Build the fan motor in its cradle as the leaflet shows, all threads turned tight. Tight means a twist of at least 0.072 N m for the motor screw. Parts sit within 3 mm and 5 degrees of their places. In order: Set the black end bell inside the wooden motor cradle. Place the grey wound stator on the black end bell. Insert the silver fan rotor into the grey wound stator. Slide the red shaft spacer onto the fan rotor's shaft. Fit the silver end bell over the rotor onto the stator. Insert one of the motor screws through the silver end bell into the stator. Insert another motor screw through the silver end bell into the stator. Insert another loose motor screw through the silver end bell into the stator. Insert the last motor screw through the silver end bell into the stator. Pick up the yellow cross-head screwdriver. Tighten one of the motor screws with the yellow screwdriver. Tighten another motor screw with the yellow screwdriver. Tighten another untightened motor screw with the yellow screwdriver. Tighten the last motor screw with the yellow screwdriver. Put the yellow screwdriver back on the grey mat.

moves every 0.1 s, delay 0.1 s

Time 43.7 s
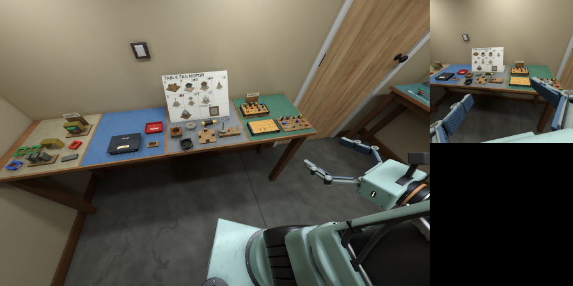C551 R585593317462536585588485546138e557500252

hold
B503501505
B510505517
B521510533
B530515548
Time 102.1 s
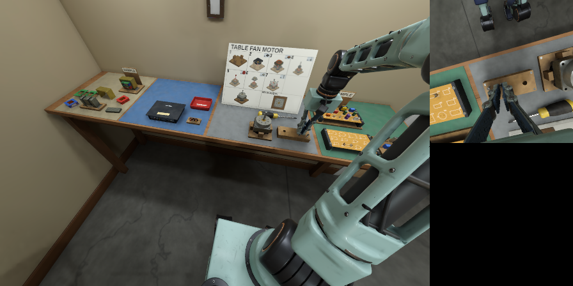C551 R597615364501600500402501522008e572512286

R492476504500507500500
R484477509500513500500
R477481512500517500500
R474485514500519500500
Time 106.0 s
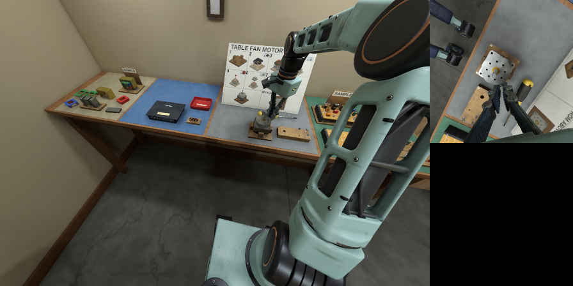C551 R565610381501600501446500584008e559514297

R500503500500500501500
hold
hold
R500502500500500500511
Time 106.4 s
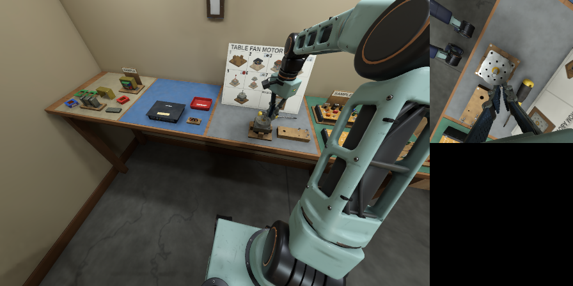C551 R565611381500600501446499584008e560514297

hold
hold
hold
R500499500
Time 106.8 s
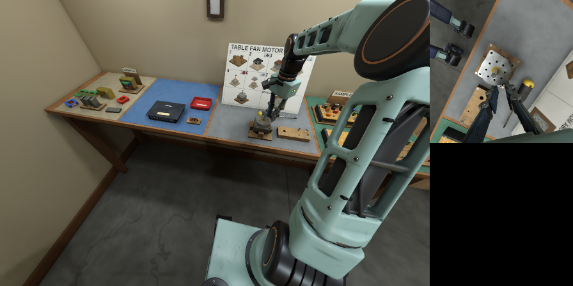C551 R565611381500600501446499584019e560514297

hold
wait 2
R500490500
R501480500
R507478497500495500500
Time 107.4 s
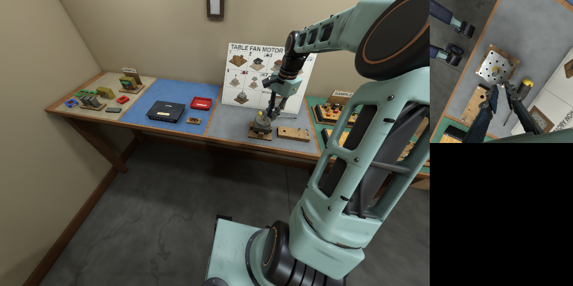C551 R565607381500600501446499584019e559513296

R516485494500489500500
R523494492500485500500
R525499490499483500500
R527503489499482500500
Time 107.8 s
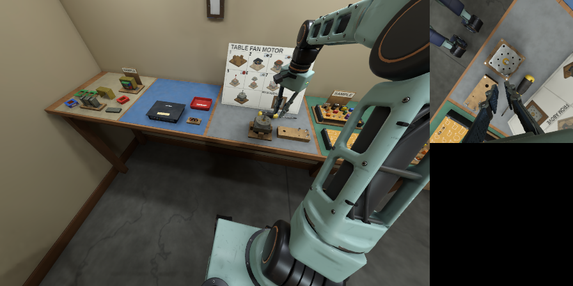C551 R574603377500600500430500571019e562512293

R527506490500483500500
R528508490500483499500
R527508490500482499500
R526509490500482500500
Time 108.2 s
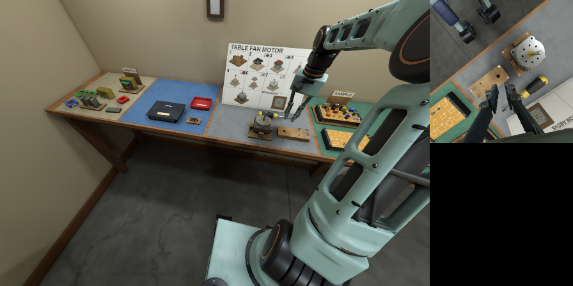C551 R586606373501600500414500550019e567512290

R526510490500483500500
R525513490499483500500e516505496
R521516491499484500500
R514517495500489500500
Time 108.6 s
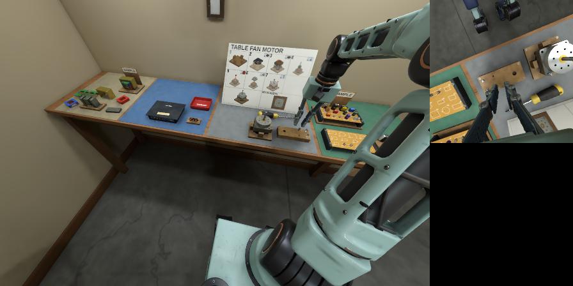C551 R596611369500600500404500527019e573514289

R506515498500494499500
R501512500
R500508500
R500504500
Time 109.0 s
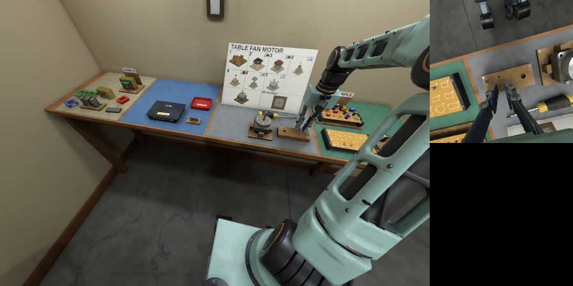C551 R598617369501600500402501521019e575515290

hold
hold
R500500500500500500481
hold
hold
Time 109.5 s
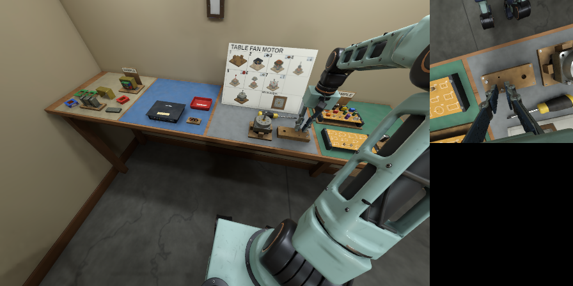C551 R598617369501600500402501521016e575515290

hold
hold
hold
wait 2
R500491500
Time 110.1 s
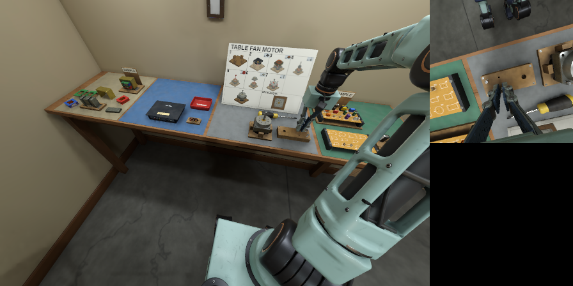C551 R598617369501600500402501521008e575515290

R498481500501501500500
R489472500501506500500
R477469500500512500500
R466470500499515500500
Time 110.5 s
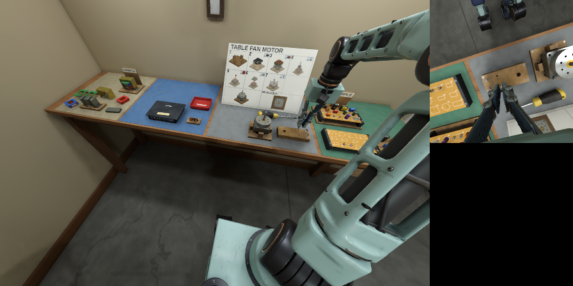C551 R593606369501600501405501530008e570512287

R459473499499517501500
R456478499500518501500
R454481500500518500500
R453484500500517500500
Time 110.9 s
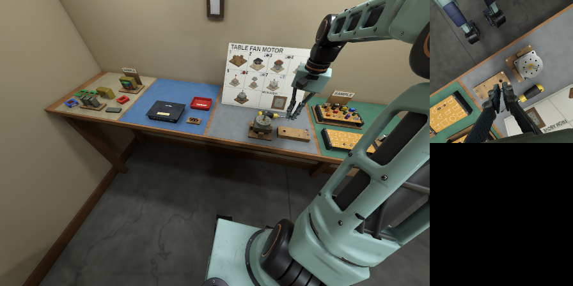C551 R575596368501600500416501554008e560507284

R451488500500517501500
R452493500500518501500
R454500500500517501500
R461510500500515501500
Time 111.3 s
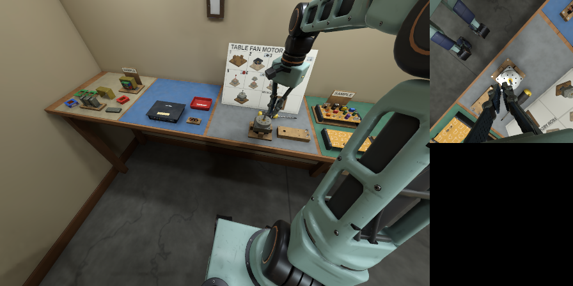C551 R554593368501600500433500574008e552505282

R470518499500514501500
R482520500500511500500
R492518500500507500500
R498513500
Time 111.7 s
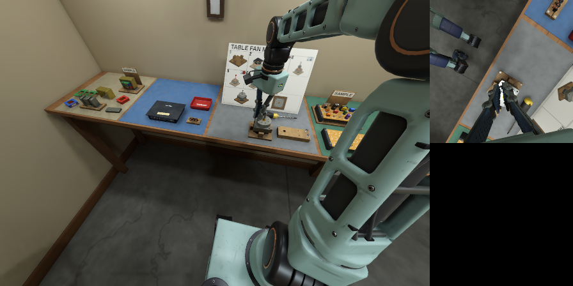C551 R545601368501600500445500584008e550505284

R501509500e505501501
R501505500
R500503500
R499502500
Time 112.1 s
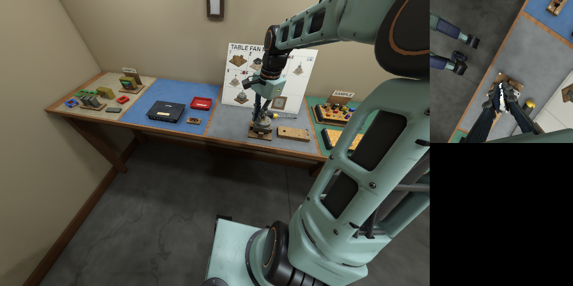C551 R545603368501600500446500584008e551506285

hold
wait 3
R500501499
R500502499500501501500
R500502500
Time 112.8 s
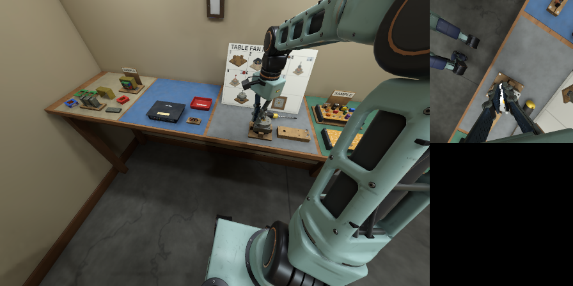C551 R545604367500600500446500584008e552506285

R500502500
R500503500
R500504500
R500504500
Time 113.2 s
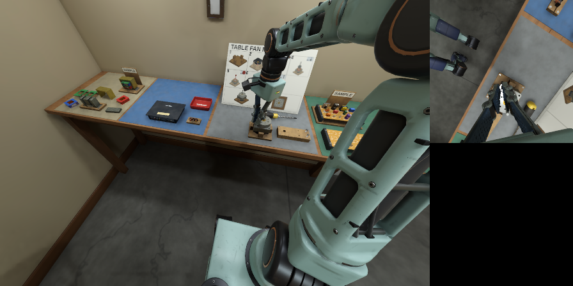C551 R545605367500600500446500584008e552506285

R500506500
hold
hold
R500502500
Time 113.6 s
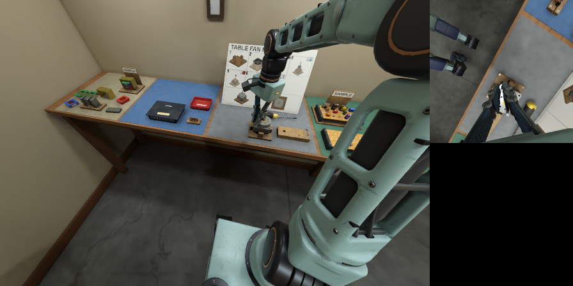C551 R545605368500600501446499584008e552506285

R500498500
R501497500
R501498501
hold
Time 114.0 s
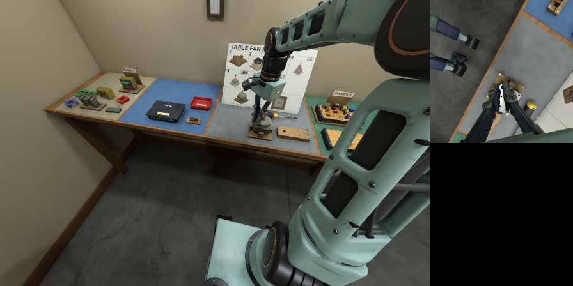C551 R545604368500600500446500584008e552506285

R500502500
R500505500
R500507500
R500506500
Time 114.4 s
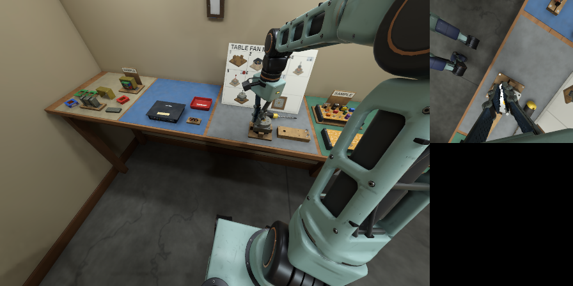C551 R545605368500600500446500584008e552506285

hold
hold
R500502500
R500498500
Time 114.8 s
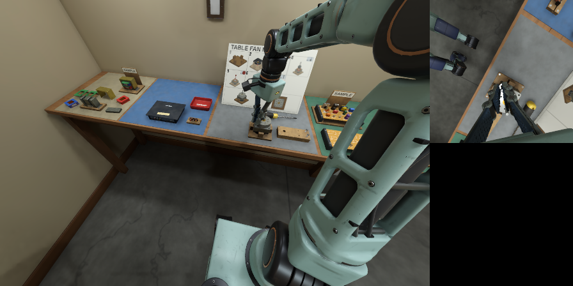C551 R545605368500600501446499584008e552506285

R499497499
hold
R499500500
R500502501
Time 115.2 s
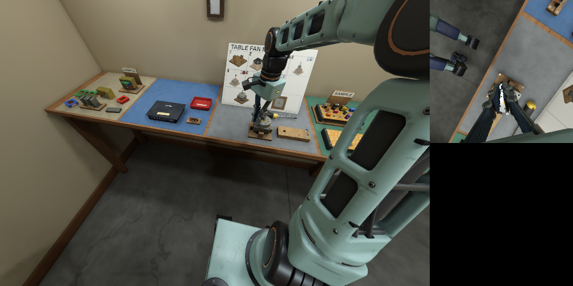C551 R545604368500600500446500584008e551506285

R500505500
R500507500
hold
hold
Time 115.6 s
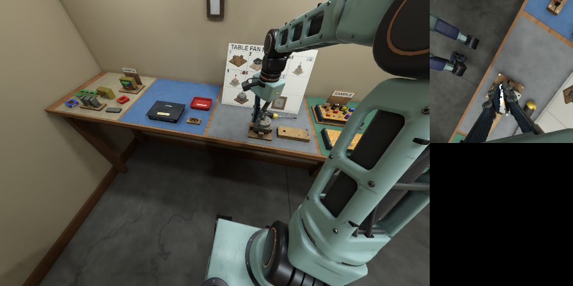C551 R545605368500600501446499584008e552506286

R500503500
R500501499
R500500499
R500500498
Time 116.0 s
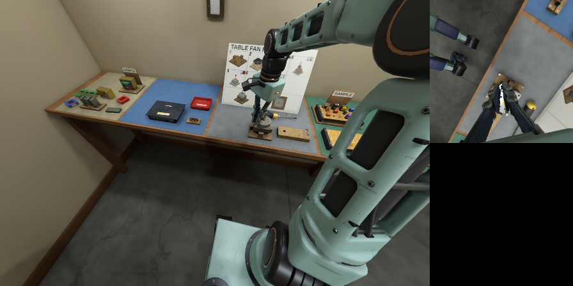C551 R545605368500600500446500584008e551506285

hold
R501501500
R501504500
R501506500
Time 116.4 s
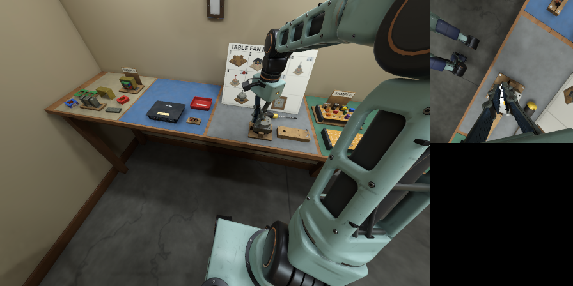C551 R545605367500600500446499584008e552506285

hold
hold
R500500500
R500495500
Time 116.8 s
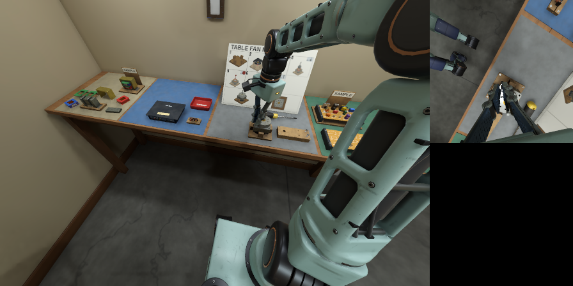C551 R545605367500600500446500584008e551506285

hold
R500497500
hold
hold
R500500500502499499500
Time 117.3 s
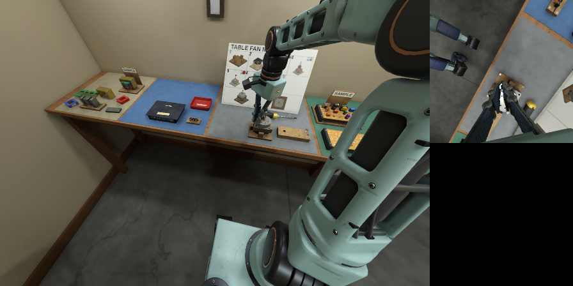C551 R545604367500600500446500584008e551506284

R500500501504499499500
R500500501504500499500
R500501500504500500500
hold
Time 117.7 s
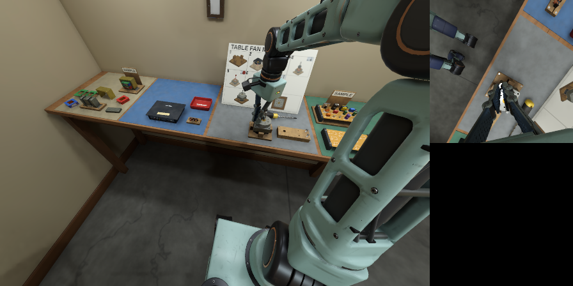C551 R545604368501600505446496584008e550504281

R500500500
hold
hold
R500502500
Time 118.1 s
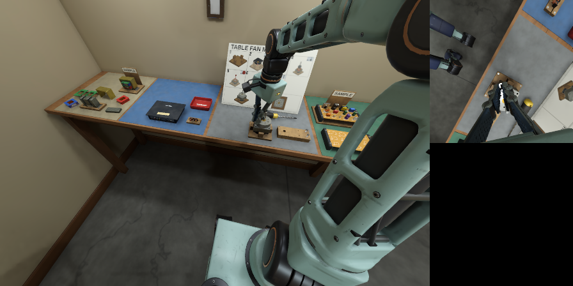C551 R545604368500600507446495584008e550504281

R500504500
R500504500
R500502500
R500501500
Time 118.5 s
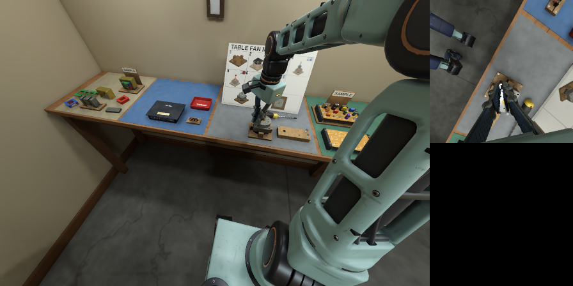C551 R545605368500600506446495584008e550504281

R500501500
R500501500
hold
hold
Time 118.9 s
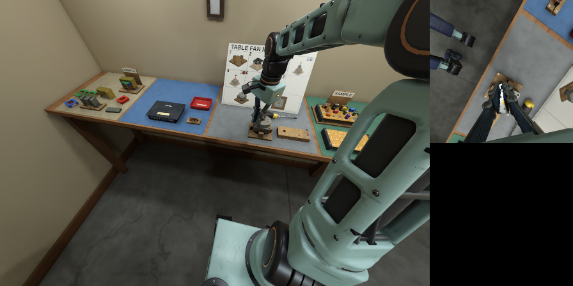C551 R545606368500600507446495584008e550504281

R500501500
R500502500
R500503500
R500503500
hold
